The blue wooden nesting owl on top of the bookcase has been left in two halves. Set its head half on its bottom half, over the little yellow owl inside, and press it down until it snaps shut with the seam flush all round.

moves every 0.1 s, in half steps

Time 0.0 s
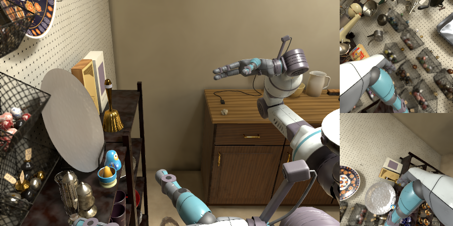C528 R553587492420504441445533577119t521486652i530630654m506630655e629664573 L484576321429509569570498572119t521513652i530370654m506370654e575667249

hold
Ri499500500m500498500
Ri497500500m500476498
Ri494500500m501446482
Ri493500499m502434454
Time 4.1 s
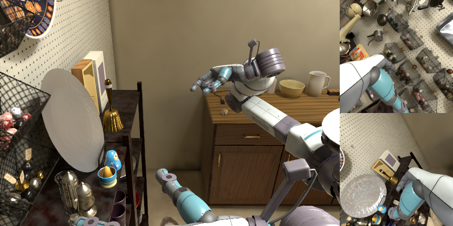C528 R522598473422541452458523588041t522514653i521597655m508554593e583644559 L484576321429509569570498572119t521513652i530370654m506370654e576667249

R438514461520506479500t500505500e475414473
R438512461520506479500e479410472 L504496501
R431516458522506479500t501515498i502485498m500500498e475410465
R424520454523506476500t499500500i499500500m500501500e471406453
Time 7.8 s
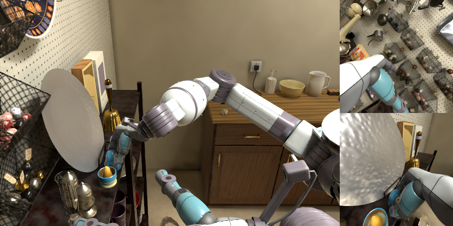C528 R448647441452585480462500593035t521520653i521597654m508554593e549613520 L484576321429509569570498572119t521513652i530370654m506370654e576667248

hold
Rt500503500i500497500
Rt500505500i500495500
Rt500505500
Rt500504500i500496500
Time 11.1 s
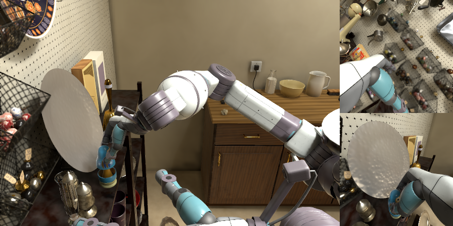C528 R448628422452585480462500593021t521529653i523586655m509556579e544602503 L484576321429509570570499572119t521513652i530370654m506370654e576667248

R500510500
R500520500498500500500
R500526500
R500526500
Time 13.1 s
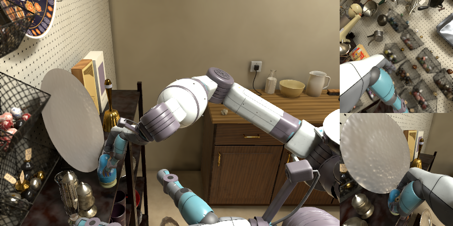C528 R448637421451585479462501592020t524530653i523585654m509556580e542607505 L485575321429509570570499572119t521513652i530370654m506370654e576667248

R490540500
R488544501
R486544501
R486544501
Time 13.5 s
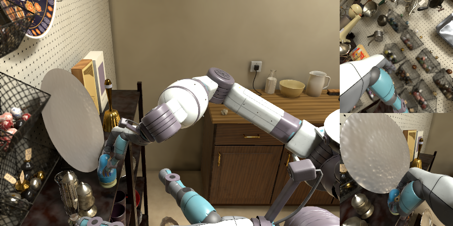C528 R449637422450584479462501592020t525530653i524585654m509556579e542607505 L486575321429509570570499572119t521513652i530370654m506370654e576667248

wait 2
R488534501t501541485i505461485m500500499
R490524500t500534489i504467489
R492514500t499528492i502473492
R492506500t498523494i500477494
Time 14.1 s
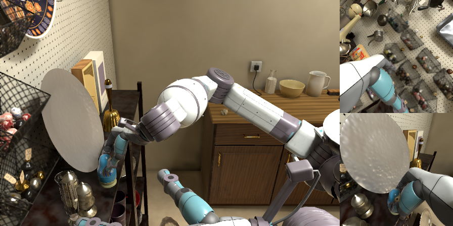C528 R449637422451585479462501593020t525530653i524585655m509556578e542607505 L485575321429509569570499572119t521513652i530370654m506370654e576667248

R496502499t498521495i501480495
R498498500t500519495i502481495
R498492500t501518496i503483496
R500482500t501517496
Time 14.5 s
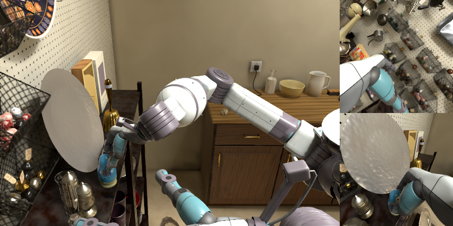C528 R448636422452585479462501593021t522529653i523585655m509556578e542606504 L484576321429509570570498572119t521513652i530370654m506370654e576667248

R502472500i502484496
R502470500t501516496
R500476500t501516497i502485497e507482494
R500486500e505488497
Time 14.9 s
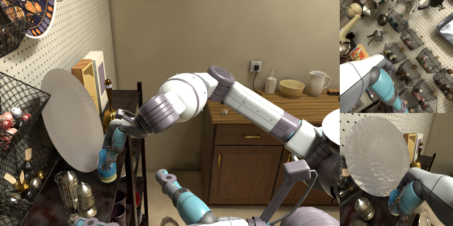C528 R448631422452585479462501592021t522529653i522586655m509556578e543603503 L484576321429509569570499572119t521513652i530370654m506370654e576667248

R500492500
Rt501515497
hold
hold
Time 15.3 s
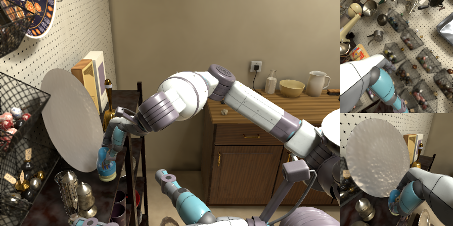C528 R448630422452585479462501592021t522529653i523586655m509556578e544603503 L484576321429509570570499572119t521513652i530370654m506370654e575667249

R500514500500500502500
R500526500501500506500
R500532500501500506500
R502526500501500504500
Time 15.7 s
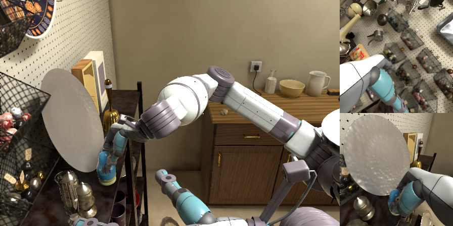C528 R448635422449584480462499593021t522529653i523586655m509556578e543605504 L484576321429509570570498572119t521513652i530370654m506370654e575667248

R502520500501500504500
R500512500
R500506500
hold
hold
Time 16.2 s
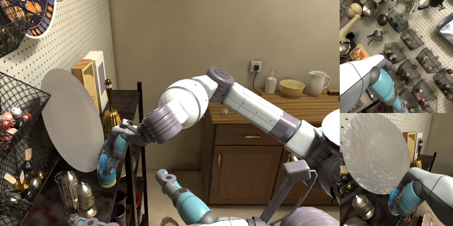C528 R448637421448583480462498592021t523529653i523586655m509556578e543606505 L484576321429509570570499572119t521513652i530370654m506370654e575667248

hold
Rt501507499i501493499
Rt499500500i500499500
Rt500499500i500501500
hold
Rt500499500
Rt500499500i500501500
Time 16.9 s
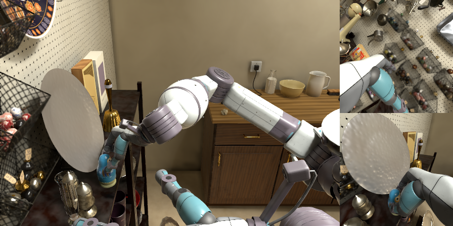C528 R448637421448583480462498592024t523528653i523588655m509556578e543606505 L484576321429509570570498572119t521513652i530370654m506370654e575667248

Rt499495500i499505500m500500501
Rt499492500i498509499m500499507
Rm500498509
Ri499504500m500498509
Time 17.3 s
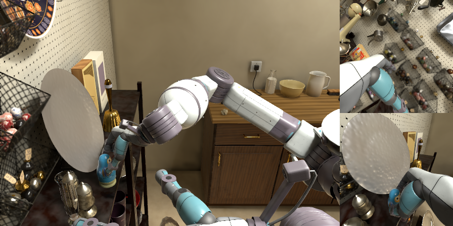C528 R448637421448583480462498592034t522521654i521596655m509554585e543606505 L484576321429509570570499572119t521513652i530370654m506370654e575667248

Rm500500507
Ri500499500m500501505
R504494501
R512482506
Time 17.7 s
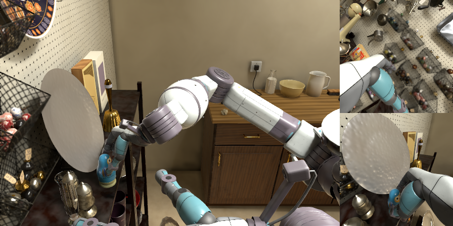C528 R449637421448583480462498592036t522519653i521596655m509554592e543606505 L484576321429509570570498572119t521513652i530370654m506370654e575667248

R523464509m500500501
R533452511
R544442514
R552436519
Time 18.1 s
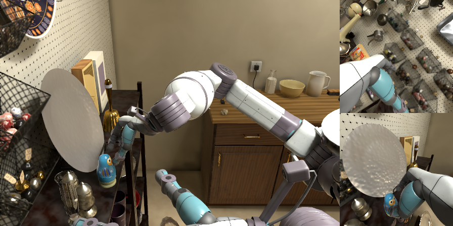C528 R455627424448583480462498592036t522519653i521596655m509554593e547602508 L484576321429509570570498572119t521513652i530370654m506370654e575667248

R556436520502500500500
R554444520e534468521
R549454517
R540464515
